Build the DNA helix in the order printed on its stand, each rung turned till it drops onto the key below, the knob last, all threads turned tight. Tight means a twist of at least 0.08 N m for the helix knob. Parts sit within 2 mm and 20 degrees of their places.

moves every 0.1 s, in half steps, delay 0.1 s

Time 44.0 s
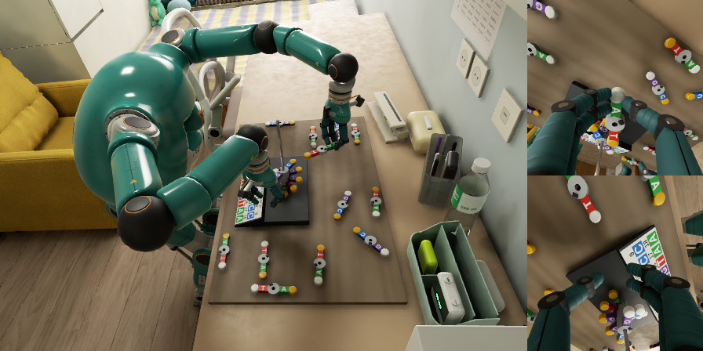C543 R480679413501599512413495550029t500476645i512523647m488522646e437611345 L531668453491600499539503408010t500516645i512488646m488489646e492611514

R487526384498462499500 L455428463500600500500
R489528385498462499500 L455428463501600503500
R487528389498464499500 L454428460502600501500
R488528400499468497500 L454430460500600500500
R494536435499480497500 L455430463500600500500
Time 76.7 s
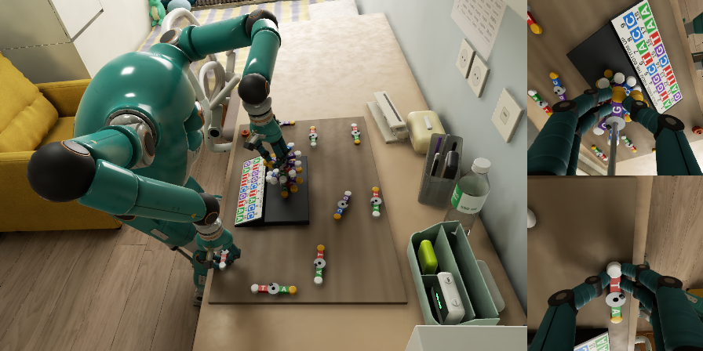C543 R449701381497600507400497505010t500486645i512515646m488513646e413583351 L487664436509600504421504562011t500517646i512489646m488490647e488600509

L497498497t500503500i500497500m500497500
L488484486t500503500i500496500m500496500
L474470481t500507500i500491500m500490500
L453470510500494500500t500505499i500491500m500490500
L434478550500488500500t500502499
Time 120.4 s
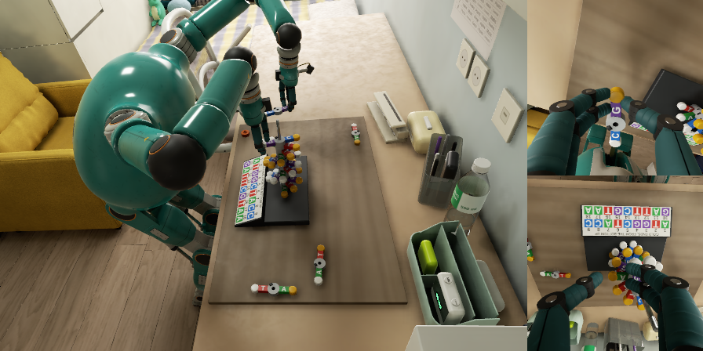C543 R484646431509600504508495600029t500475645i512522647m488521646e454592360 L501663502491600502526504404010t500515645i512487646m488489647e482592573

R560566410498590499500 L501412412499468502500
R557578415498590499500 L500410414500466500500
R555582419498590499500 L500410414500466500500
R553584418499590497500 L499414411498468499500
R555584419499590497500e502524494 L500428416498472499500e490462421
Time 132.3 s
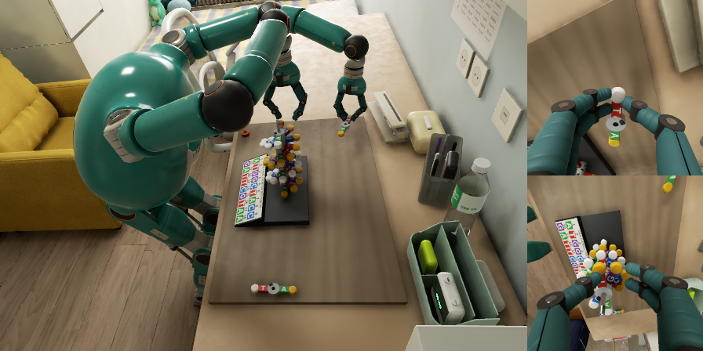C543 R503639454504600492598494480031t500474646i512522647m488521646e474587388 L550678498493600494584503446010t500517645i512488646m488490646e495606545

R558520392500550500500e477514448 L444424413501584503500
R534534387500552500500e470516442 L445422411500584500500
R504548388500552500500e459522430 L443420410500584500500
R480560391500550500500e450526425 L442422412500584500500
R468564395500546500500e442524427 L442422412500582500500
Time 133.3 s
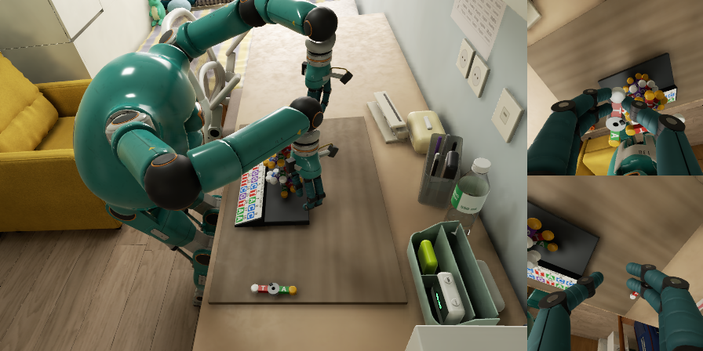C543 R506665395495600493542496409030t500476646i512523647m488523646e449599354 L517635449495600507443503418010t500517645i512488646m488490646e484588509

R463566398500544500500 L464482442500530500500
R463566400499546502500 L470500455500512500500
R464564402499544502500 L485506476
R469562412500538500500 L496502492t500485494i500513495
R480558443500526500500e483502494
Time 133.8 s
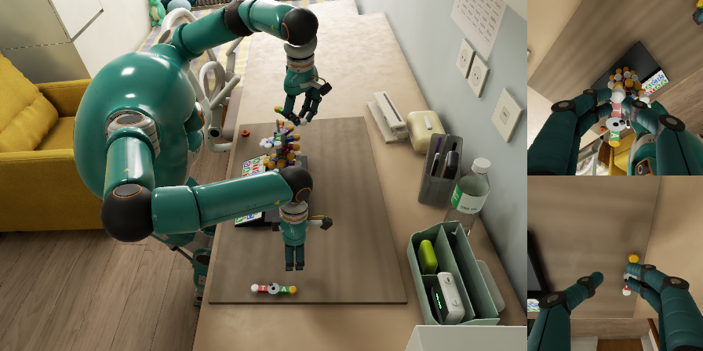C543 R495683367491600497500497400030t500476646i512523647m488523646e432604345 L508630435497600509423503437010t500517645i512488646m488490646e477587495

R491550476498512499500
R498528493
R498510499
R500500500
hold
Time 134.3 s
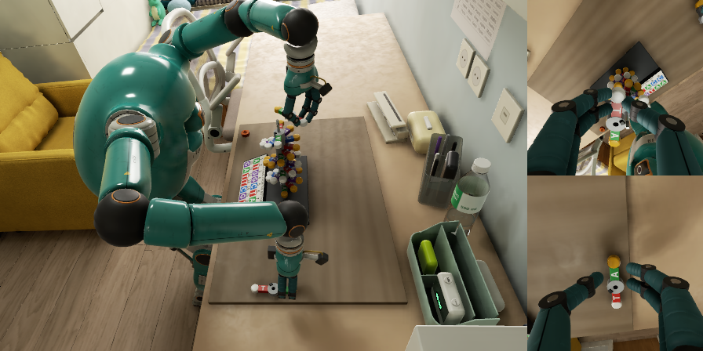C543 R492693359491600497487496401030t500476646i512523647m488523646e430605344 L508630435497600509423503436010t500517645i512488646m488490646e476587495

R500502500 L499500502
R500514500501498498500 L491500501
R499526502501498496500 L480500502501500498500
R500532500 L469500505
R500530500 L464498507503500499500
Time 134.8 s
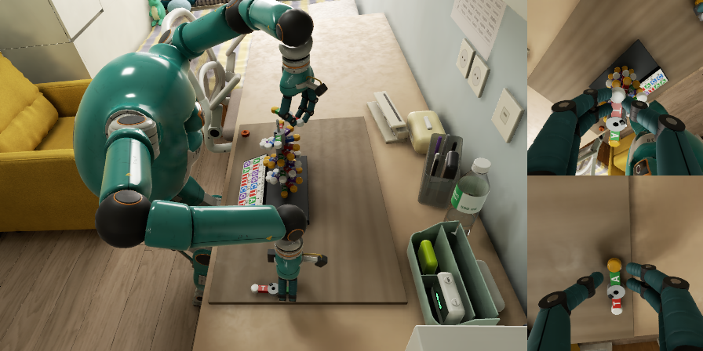C543 R492697359493600497488497401030t500476646i512523647m488523646e431606344 L505630435498600509423504436010t500517645i512488646m488490646e477586497

R500518500 L471500505
L480504502
L491506501500500500500
L497506501
L500506500
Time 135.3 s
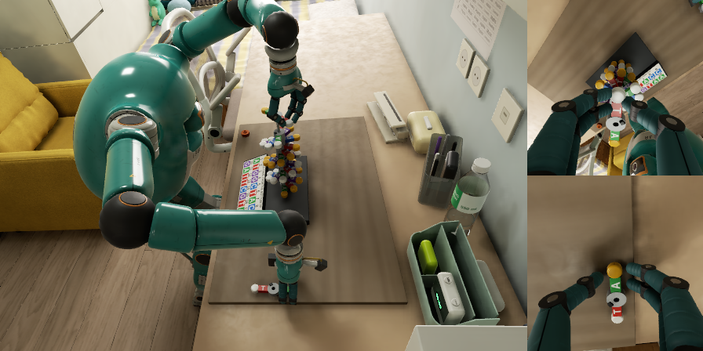C543 R492700359493600498488497401030t500476646i512523647m488523646e432607344 L499631437499599510423505436010t500517645i512488646m488490646e479584501

L500508500
L501512498
L503510499e498498499
L500506500
hold
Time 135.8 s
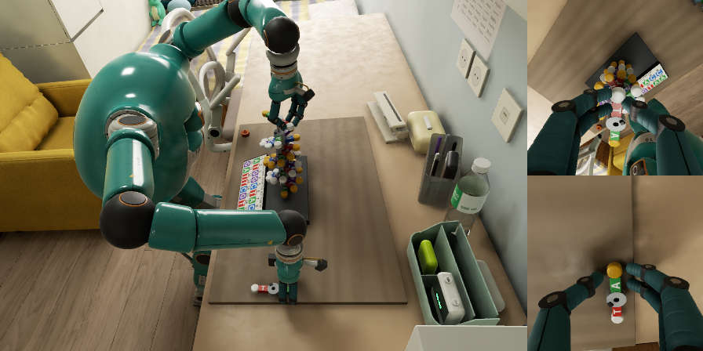C543 R492700359493600498488497401030t500476646i512523647m488523646e432607344 L500633437499599510423505436010t500517645i512488646m488490646e479584502

hold
hold
Rt500505500i500494500m500495500 L503512499500502500500
L501522498500504500500
Rt500505500i500494500 L497524497502512501500
Rt500506500i500494500m500495500 L495520496502520501500
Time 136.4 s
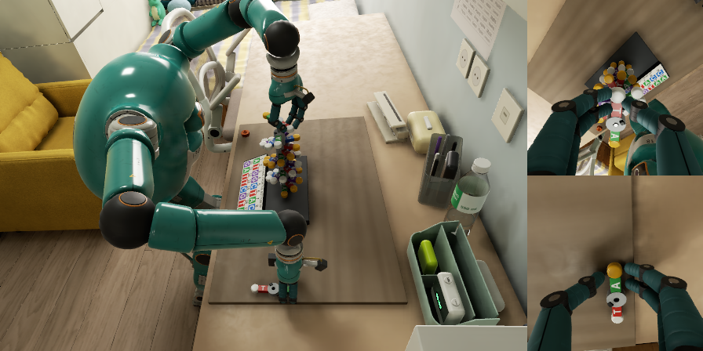C543 R492700359493600498488497401026t500478646i512520647m488521646e432607344 L500635436499599510422505437010t500517645i512488646m488490646e480585502

Rt500505500i500494500m500495500 L493518496500520500500
Rt500506499i500494499m500495500 L495516496500514500500
Rt500501499i500498499m500495500 L498514499500508500500
Rm500495500 L498512499500504500500
Rt500502499i500498499m500499500 L500506500
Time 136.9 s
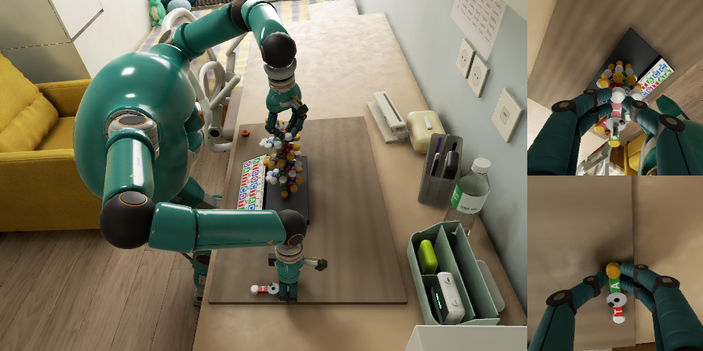C543 R493700359493600498488497401014t500483646i512514647m488514647e432607344 L498641436500599511414506449010t500517645i512488646m488490646e481587502

Rt500509497i500494498m500497498
Rt500515495i500489497m500493497
Rt500518493i500486495m500489495 L500500500
Rt500516493
Ri500485494
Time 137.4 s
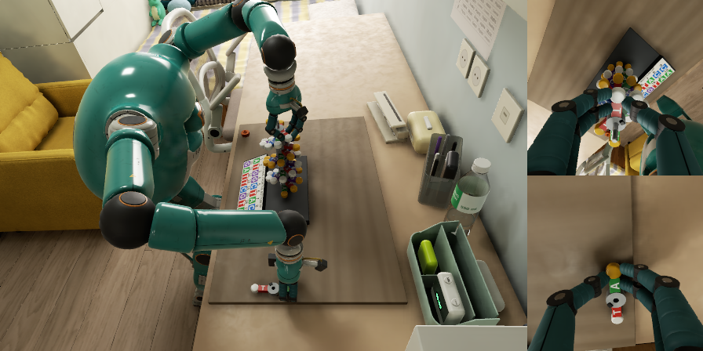C543 R492700359493600497488497401011t500485645i512514647m488513646e432607344 L498641436500599511414506450010t500517645i512488646m488490646e481588502

hold
hold
R501476503 L500502500t500492497i500507497m500506498
R499450508500494500500 Lt500501500i500501500m500501500
R494434532500470500500 Lt500502500i500498500m500498500
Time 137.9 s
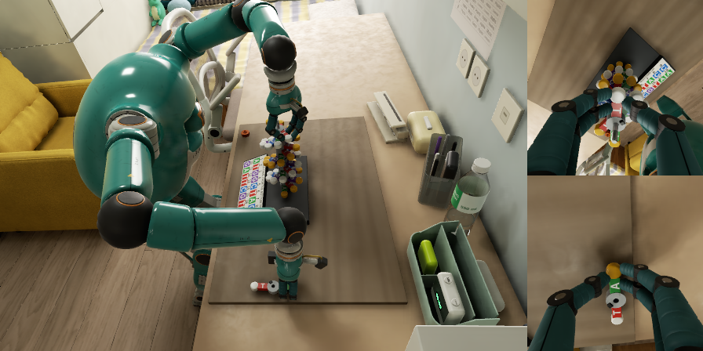C543 R493697359493600497489497401010t500485645i512514647m488512646e431607344 L498642436500599511414506450011t500517645i512488646m488490646e481588502

R490426558500444500500 L501498498t500502500i500497500m500497500
R486422582499422502500 L508488488t500503500i500496500m500496500
R482422595499408502500 L517474480t500507500i500491500m500490500
R483422599499402502500 L530462497t500506500m500490500
R482422601499402502500e524478512 L544458527t500502500
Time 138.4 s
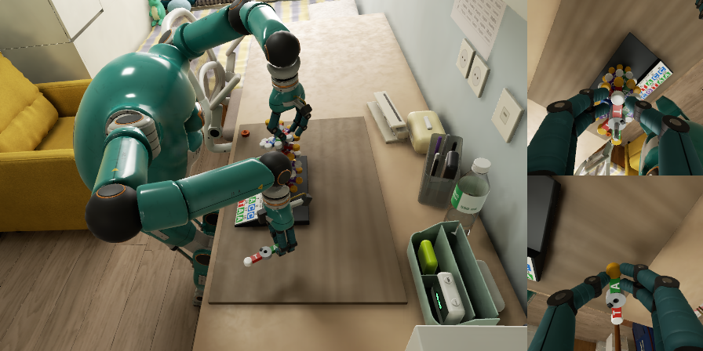C543 R489676379496600493553496415010t500485645i512513647m488512646e428602344 L501638433500599511414505450024t500523646i512482646m488483646e479588498

R482422603499402502500e532474517 L553460559499500502500i500497500
R482420603501402503500e539474521 L555464583
R482422601501400503500e546472527 L556468594i500499500
R483422599500402500500 L554470593498500499500
R480422601500402500500 L553470589497500501500
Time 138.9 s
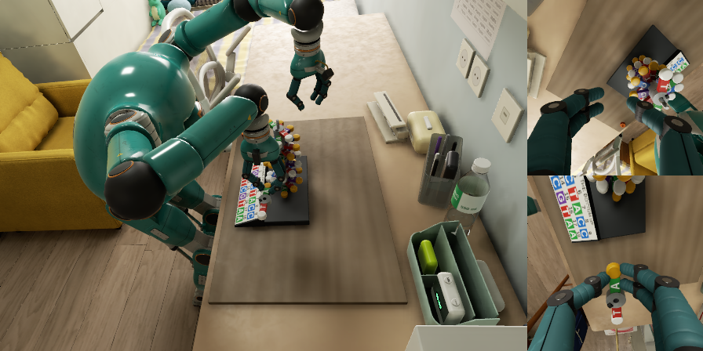C543 R484654407504600492600496494010t500485645i512513647m488512646e438595350 L516627452499599510414504450029t500524646i512477647m488477646e483584510

R482422601499402502500 L549470583
R483422599499402502500e556460554 L538478565
R484424596499406502500e551458558 L526486544
R483440585500422500500 L512492523
R486460571502442501500 L504496506
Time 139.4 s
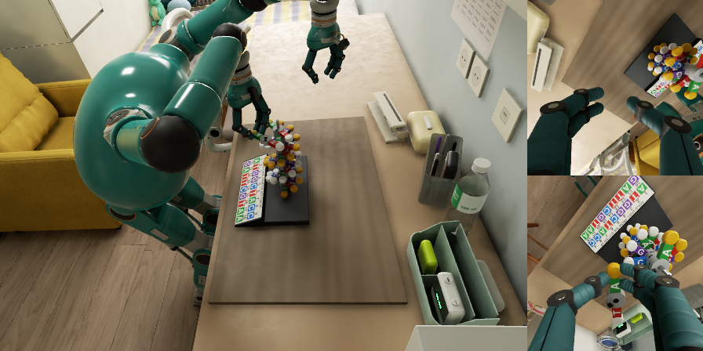C543 R479632435509600497566496575010t500485645i512513647m488512646e453585363 L526621470498600509414503450029t500524646i512477647m488477646e486582524

R489484560502470501500
R492504550500492500500
R497508530
hold
R500500500502500501500
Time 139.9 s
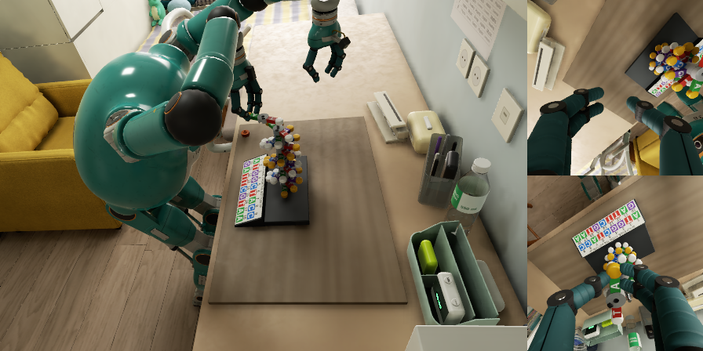C543 R477630448510600499550496587010t500485645i512513647m488512646e462581375 L526621470498600509414503450029t500524646i512477647m488477646e485582524

hold
L500502500
R502502501e497494497
Rt500514494i500484493m500489495e496488499 L500504500e499492502
R500502500e496484499 Le499486502
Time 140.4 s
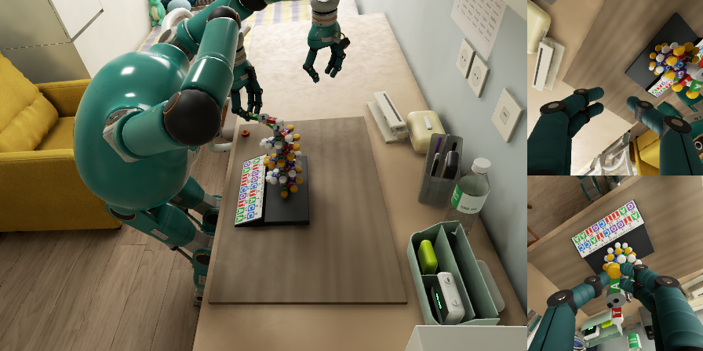C543 R477630448509600500550496587010t500485645i512513647m488512646e462581374 L526621470499600509414503450029t500524646i512477647m488477646e486582524

Re496480499 L500504500e497484503
R500504500e494474498 Le495480503
Re492470499 L502506501499500502500e496480501
Re489466501 Le492476498
Re487466502 Le489478496
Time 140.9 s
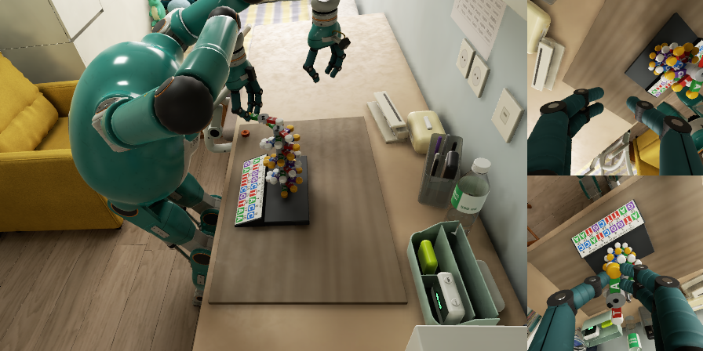C543 R477630448509600499550496587010t500485645i512513647m488512646e460574374 L527621470498600509414503450029t500524646i512477647m488477646e484577524

Re487470502 Le487480494
R500500500e487472502 L499502502e486484491
R500498500e482466505 L500498500e477482486
Re479468506 L500498500e476484484
R498502499e486480506 L498502499e481492486
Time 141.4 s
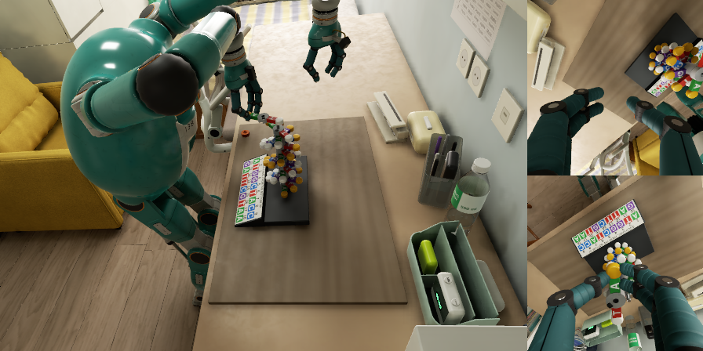C543 R477630448510600499550496587010t500485645i512513647m488512646e456565375 L526621470498600509414503450029t500524646i512477647m488477646e480571522

R501500498e491490503 Le488496492
Re494494500 L500498500501500498500
hold
hold
L497500503500502500500t500501500i500499500m500499500
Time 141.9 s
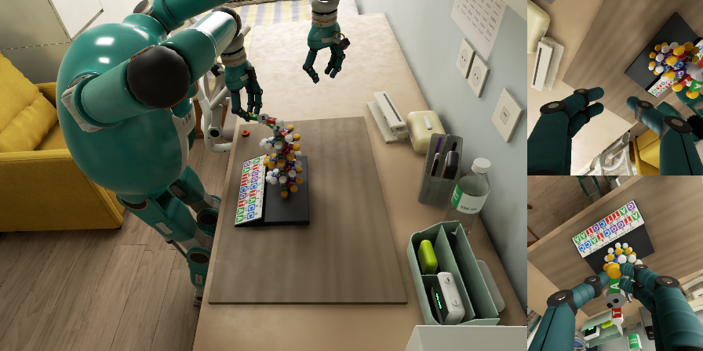C543 R477630448509600499550496587010t500485645i512513647m488512646e453562376 L526622470498600509414503450029t500524646i512477647m488477646e477569520

R510496503 L481514515500508500500t500505500i500495500m500495500
R522498505502500501500 L461536531498514499500
R529498507503500503500 L443552547496520501500
R533496508503500503500 L431562551495524503500
R529498507503500503500 L423570555497528503500
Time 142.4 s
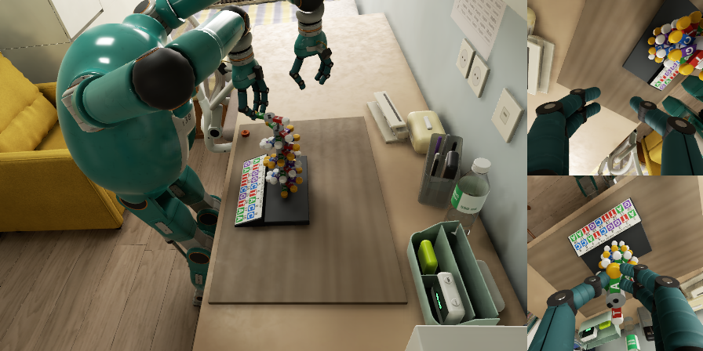C543 R482630449508600501550495587010t500485645i512513647m488512646e455563377 L517631478499600508408502461039t500529646i512473647m488473647e479568535

R522500505 L418576558497528503500
R511502504502500501500 L416576559497530501500
R504504501 L417576562497530501500
R500506500 L417578562497530503500
R498508499 L418578560497530503500
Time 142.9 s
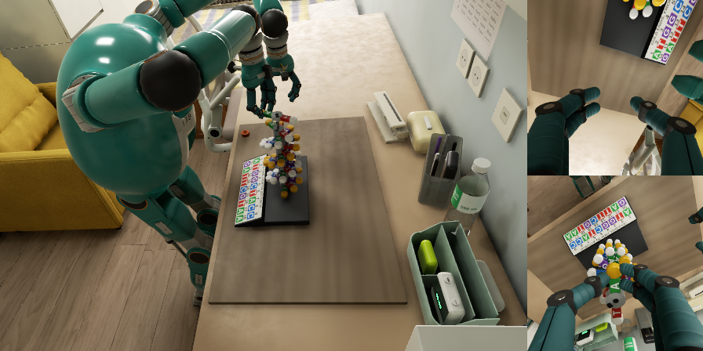C543 R486631450506600503550494587010t500485645i512513647m488512646e456565378 L495652494499600505401500487039t500529646i512472647m488472647e477573559

R498508499 L418578560497528501500
R498508499 L418578560497528501500e482528557
R500506500 L418576560496530501500e479530552
L420576560496530501500
L422578559497528501500
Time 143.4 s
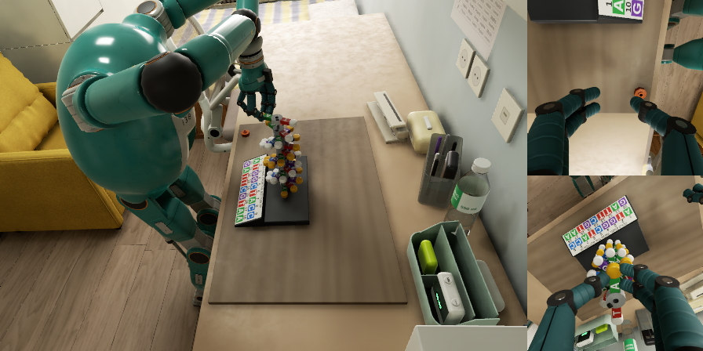C543 R485633450506600503550494587010t500485645i512513647m488512646e457566378 L472674511500600502401500515039t500529646i512472647m488472647e473582576

L426574554497526501500
L448566538498518499500
L477556518500508500500
L494536504
R500500500
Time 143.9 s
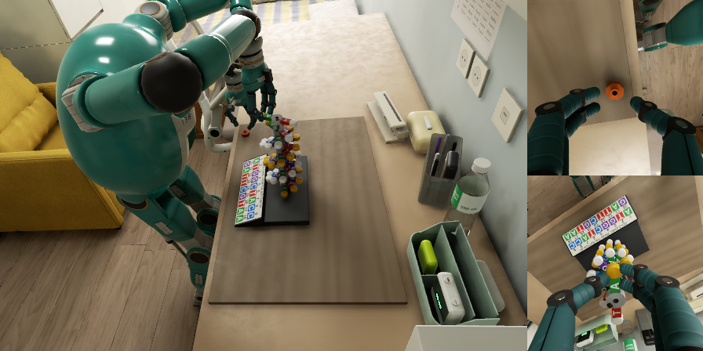C543 R486633450506600503550494587010t500485645i512513647m488512646e457566378 L458692521499600500405499531039t500529646i512472647m488472647e469595586

L500500500
hold
L500500500
R498510499500498500500 L502510501
R498522499500496500500 L502524501
R497520497500488500500 L502530501
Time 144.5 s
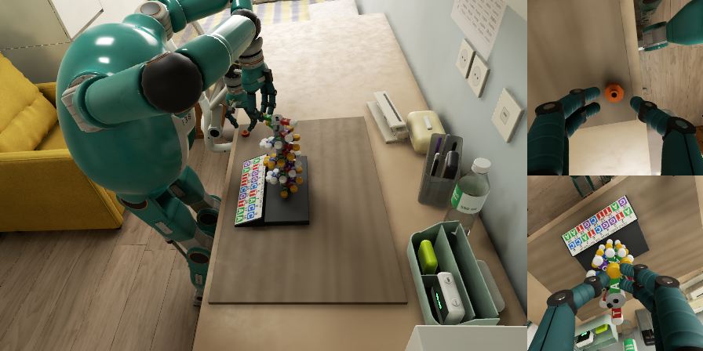C543 R485634450506600503549494587010t500485645i512513647m488512646e457566378 L458694521499600500405499531039t500529646i512472647m488472647e469597585

R498510493499480497500 L500530500e505518491
R498506493499482497500 L499520502
R497510495500488500500
R499510497
hold
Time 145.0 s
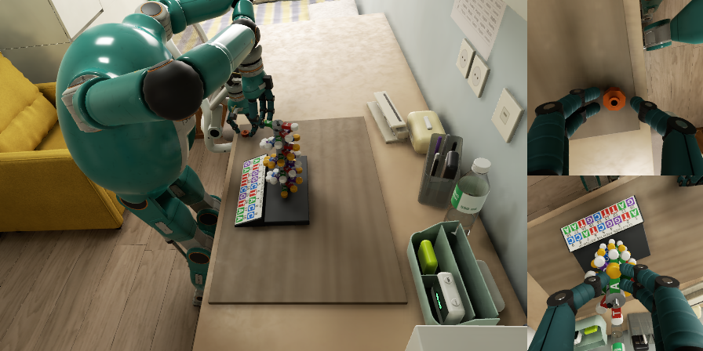C543 R485638449507600503537495593010t500485645i512513647m488512646e457569376 L458700522499600500405499531039t500529646i512472647m488472647e470601584

hold
hold
Rt500509497i500490496m500494498 Lt500495500i500505500m500505500
R500500500t500501500i500498500m500499500
Rt500499500i500501500m500501500 Lt500495500i500505500m500505500
R497498501t500498500i500503500m500502500 Lt500495500i500505500m500505500
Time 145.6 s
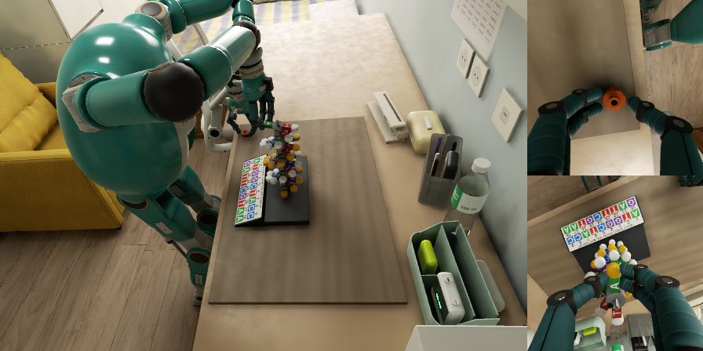C543 R485638449507600503537494593012t500484646i512514647m488513646e457569376 L458700522499600500405499531032t500525646i512476647m488476647e470601584

R486486506t500497499i500504499m500504499 Lt500495500i500505500m500505500
R472470514505498497500t500494500i500508500m500507500 Lt500495500i500505500m500505500
R480456523525486487500t500488500i500513500m500513500 Lt500499500i500502500m500505500
R497450528546474475500t500490500i500511500e447504435 Li500500499m500505500
R516454530560468463500i500507500e433524420 L499500497t500495498i500504499m500502499
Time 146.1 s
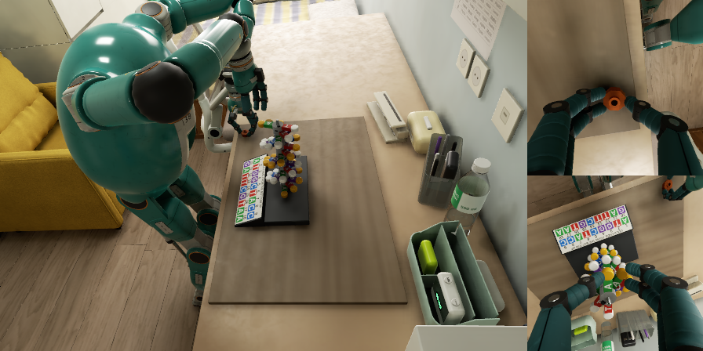C543 R481631453513598517529480594031t500475646i512524647m488522646e454567373 L459700522499600500405499531024t500521646i512480647m488482647e470601584

R529458533567464454500e428544416 Lt500489496i500508498m500505498
R536458532568464446500e430554425 Lt500489496
R535462534567468442500e443558442 L500498500t500488496i500509497m500507497
R537462535566474437500 L502476501m500508497
R537464535562478438500 L504452499498496499500i500510497
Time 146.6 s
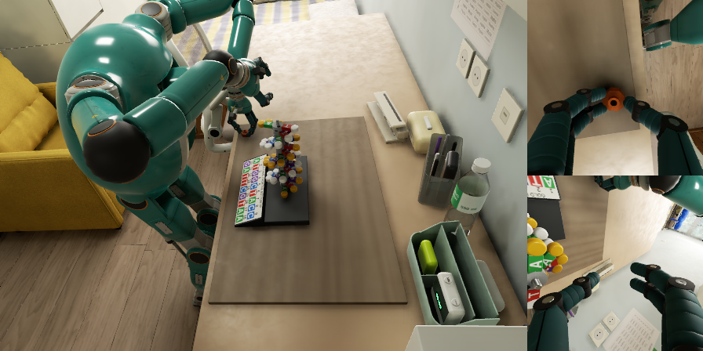C543 R490618463537555575478427565040t500471645i512528647m488527646e436578354 L458699522499600500405499531021t500519645i512480647m488482646e470601584

R529470533551484447500 L512442495491486503500
R524478529541492458500 L520442490482476509500
R522484528534496465500 L528440486479468514500
R524490529522498476500 L540426479471454524500
R523494535512500489500 L553408471462440534500
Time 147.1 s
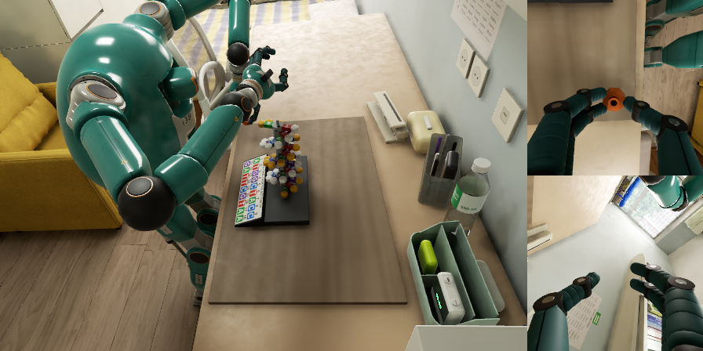C543 R497610472541504591440426530040t500471645i512528647m488527646e438606352 L463682518492599486401494511021t500519645i512481647m488482646e464590592

R514496528 L563400468459432543500t500487496i500511497m500509497e454484540
R506502513 L563398466458432552500t500486495i500512496m500510496e467502529
Re502500501 L560396465462436559500t500484494i500513496m500512496
R501502498500500500500 L560396463464440566500t500485494i500513495
L560398463466448573500
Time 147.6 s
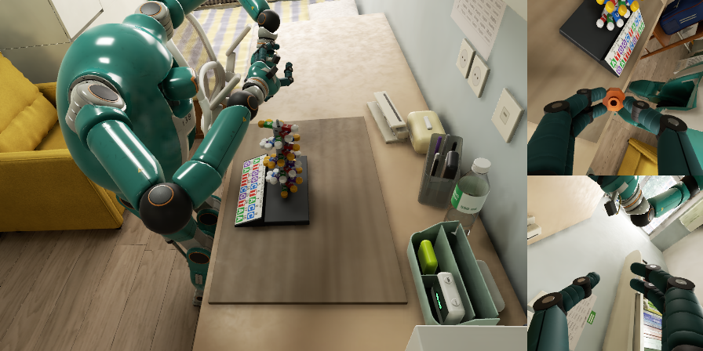C543 R500609477541499591438427527040t500471645i512528647m488527646e442616356 L480653508474576441425445463020t500519645i512481647m488482646e454586600

R500502500 L560402463468454580500
L561400461471460583500
L559400460474468586500
L556404461476476587500e541522458
L551412464478484583500e539520456
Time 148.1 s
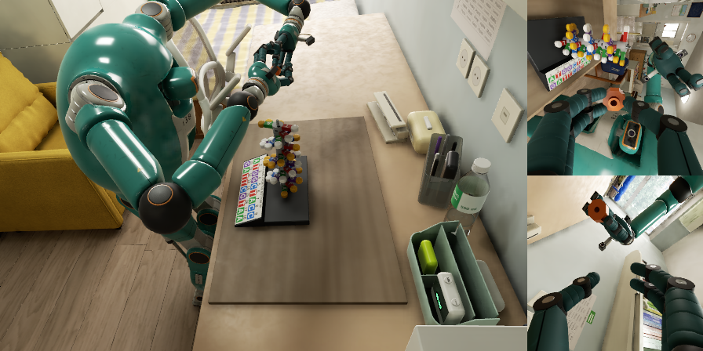C543 R500609476541499591438427527040t500471645i512528647m488527646e442615356 L497623497461530413501405467020t500519645i512481646m488483646e461591595

L541430471481492567500e533518462
L530452478486496550500
L516474488493498527500
L504490495497500510500
hold
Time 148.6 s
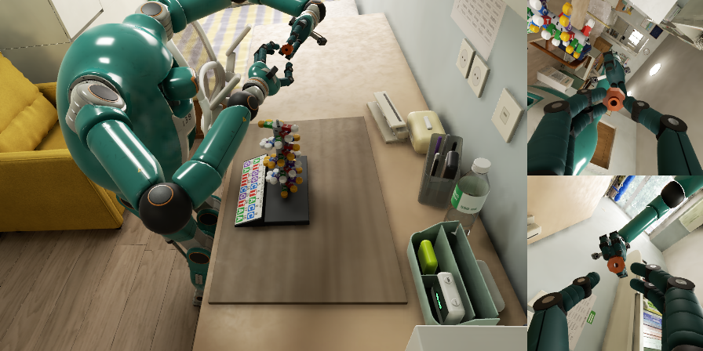C543 R500609476541499591438427527040t500471645i512528647m488527646e442615356 L506608491459500409546413480020t500519645i512481646m488483646e468595586

L500502500
hold
R506500513
R514500530497502501500
R514498534
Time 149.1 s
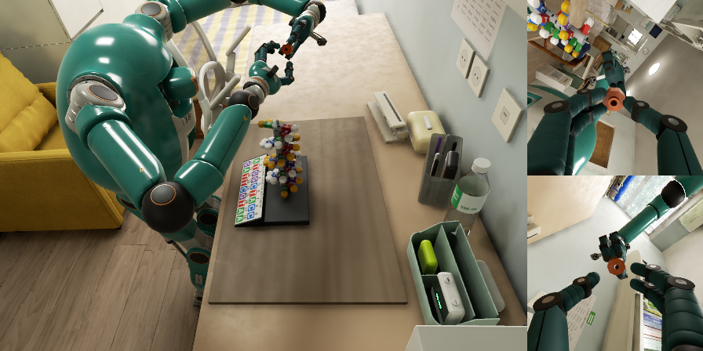C543 R501610478541500591438427528040t500471645i512528647m488527646e443616357 L506608491459499409546413480020t500519645i512481646m488483646e469595586

R512498529
R511500525
R510502520
R506502513
R503500505
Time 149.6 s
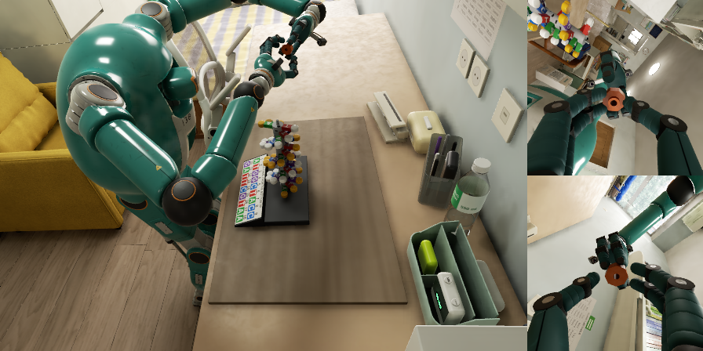C543 R504610486541501591438427529040t500471645i512528647m488527646e450621364 L506608491459499409546413480020t500519645i512481646m488483646e469595586

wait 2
Rt500502500i500497499m500499500
Rt500505500i500494499m500496500
Ri500494500
Rt500504500
Rt500504500i500496500m500496500
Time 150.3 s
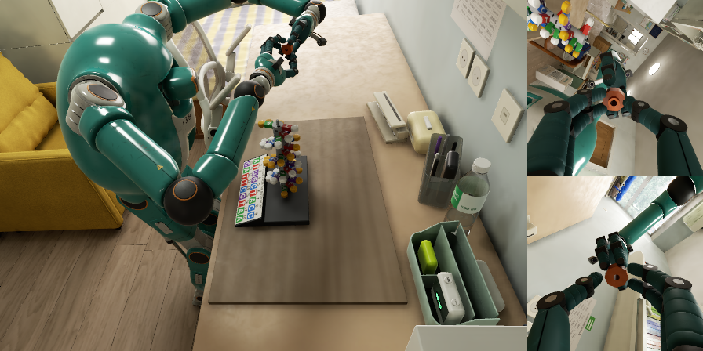C543 R504609486541501591438427529032t500475645i512523646m488524646e450621365 L506608491459499409546413480020t500519645i512481646m488483646e469595586

Rt500504500i500495500
Rt500504500i500495500m500496501
Rt500504500i500498500m500496500
Rt500499500i500500499m500496500
Rm500495500
Rt500505498i500495498m500497499
Rt500512496i500490497m500493497
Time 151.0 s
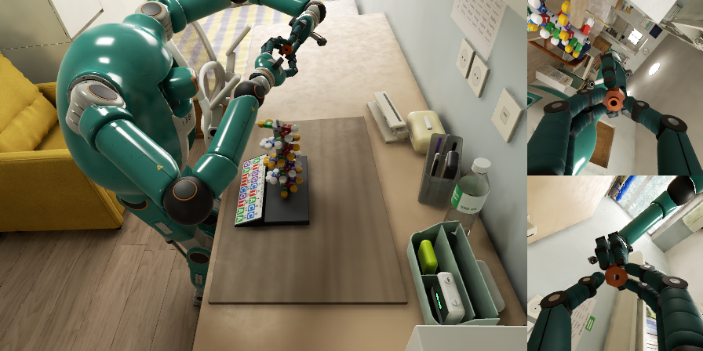C543 R504609486541501591438427529025t500477646i512521646m488519647e450621365 L506608491459499409546413480020t500519645i512481646m488482646e469595586

Rt500513496i500490498m500492497
hold
Ri500490498
Ri500490497
hold
Lt500487495i500511496m500510496
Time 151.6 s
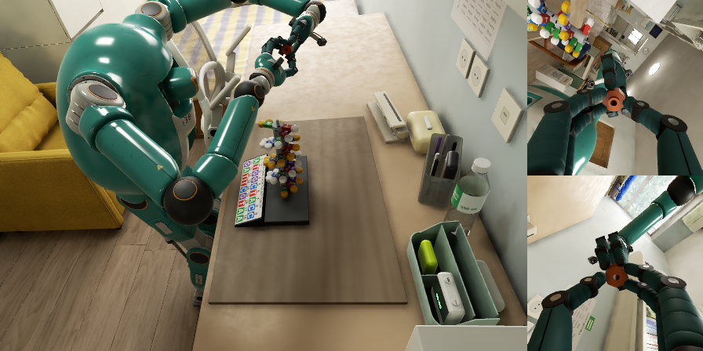C543 R504609486541501591438427529021t500480645i512519647m488518646e450621365 L506608491459499409546413480020t500519645i512481646m488482646e469595586

Lt500495498i500505499m500504499
L499500502t500501500i500499500m500499500
Lt500502500i500498500m500498500
Lt500503500i500497500m500497500
R494502486498502506500 L505500510t500503500i500496500m500496500
R487502469495502515500 L511500525t500507500i500492500m500491500
R488506460488504536500 L516500537i500494500m500493500
R491510462484508558500 L519500544t500505500i500496500
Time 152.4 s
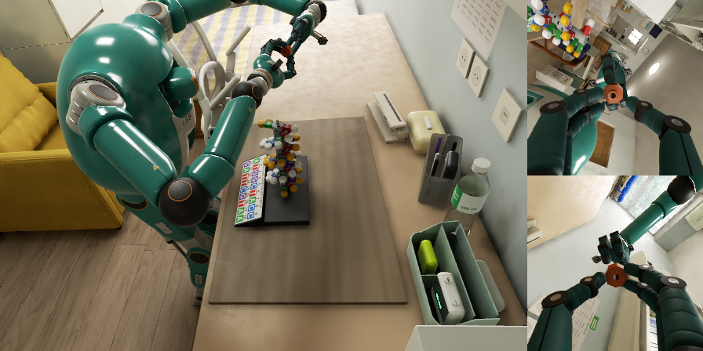C543 R503610483542505591443424530021t500480645i512519647m488518646e448618362 L507608494459499409546413480030t500524645i512476647m488477646e468596586

R493514462481512572500t500512496i500488496m500491497 L521500547i500499500
R494516458477520579500t500514495i500487495m500490496 L517500539
R493516456474528580500t500515494i500486495m500489496 L512500527
R489518456474534580500e508436513
R491518457471542577500e516440522
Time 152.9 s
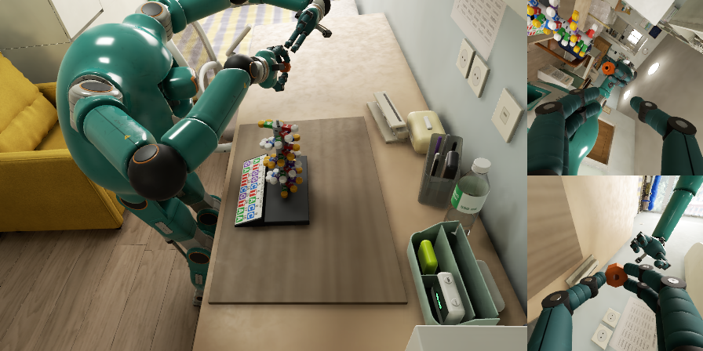C543 R501615471538548579506414550021t500480645i512519646m488518646e446592358 L512608504459499409546413480039t500529645i512472647m488473646e468596587

R493518456469548572500e523446533 L500500500
R493518458466554567500
R493520458464558560500
R494520458459562554500
R494520458458566547500
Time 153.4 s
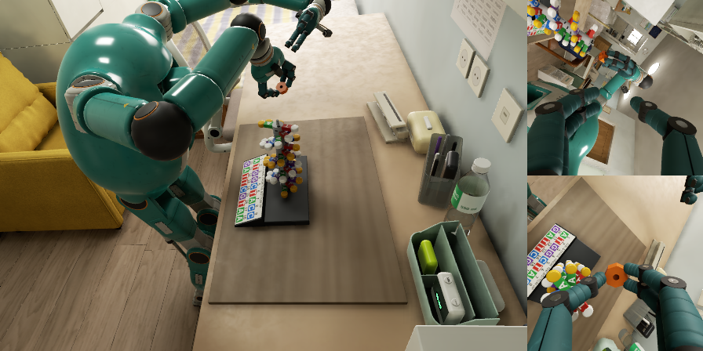C543 R498621458521587544577458548021t500480645i512519646m488518646e452578366 L512608505459499409546413480040t500529645i512472647m488472646e468597587

R493522456456564538500
R492522451459556529500e520472542
R491522451469542519500e506480521
R490518453485522508500
R491514462495508503500
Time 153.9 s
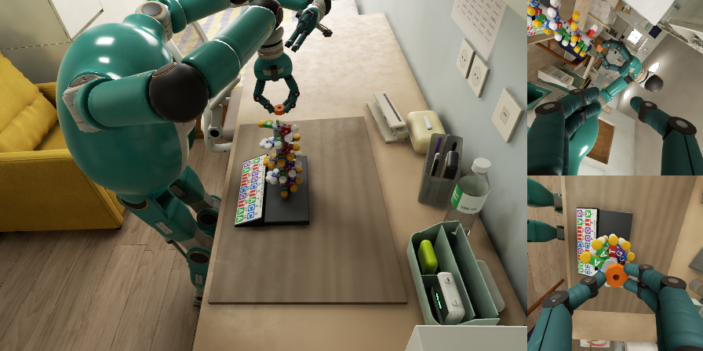C543 R496627445501600503600498505021t500480645i512519646m488518646e458570377 L512608505459499409546413480040t500529645i512472647m488472646e468596587

R496508480
hold
hold
hold
R500500506
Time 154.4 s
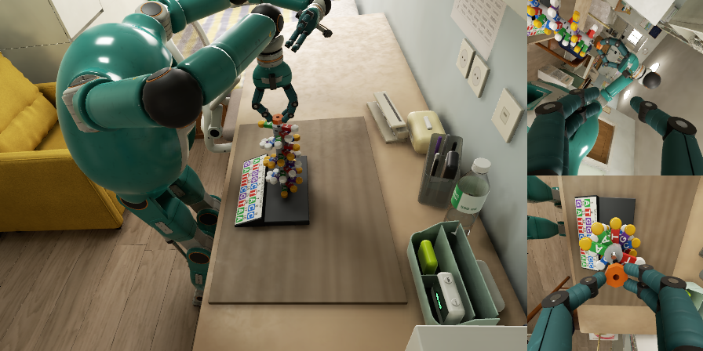C543 R495629440500600500600500502021t500480645i512519646m488518646e456571374 L512608505459499409546413480040t500529645i512472647m488472646e468596587

R500500515503498499500
R498500520
R498500520504496499500
R498500514
R498504508503498499500i500485494m500490497
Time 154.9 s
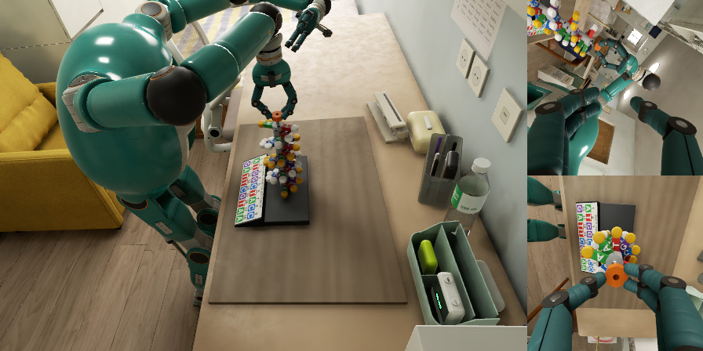C543 R494629444501600502600499504021t500480645i512519646m488518646e458571376 L512608505459499409546413480040t500529645i512472647m488472646e468596587

R499504504
R499506502
R499508502
R500510500
hold
